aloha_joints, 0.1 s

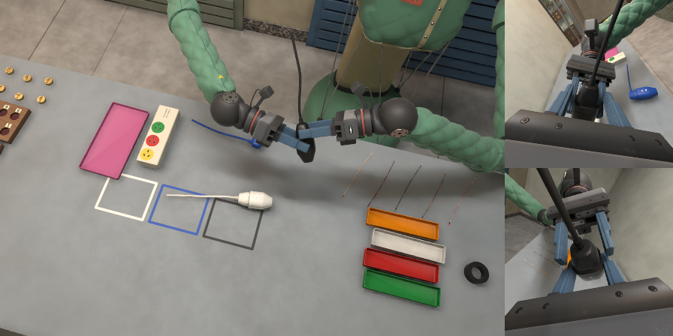R joints 67 73 -62 108 -18 44 60, 750 -321 244, 25 97 -7, 71 -13 69, 44. L joints 69 9 -57 101 -108 51 -48, 727 -326 267, 15 -93 -34, -71 14 -69, 56. Torso joints 557. Camera 1228 -396 1112, -41 -4 -91, -17 98 3
[1.207, 0.153, -0.994, 1.759, -1.883, 0.886, -0.830, 0.51, 1.171, 1.278, -1.091, 1.877, -0.318, 0.775, 1.055, 0.40, 0.557]

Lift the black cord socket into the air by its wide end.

[1.206, 0.148, -0.998, 1.755, -1.890, 0.883, -0.827, 0.51, 1.170, 1.279, -1.090, 1.877, -0.317, 0.774, 1.054, 0.31, 0.557]
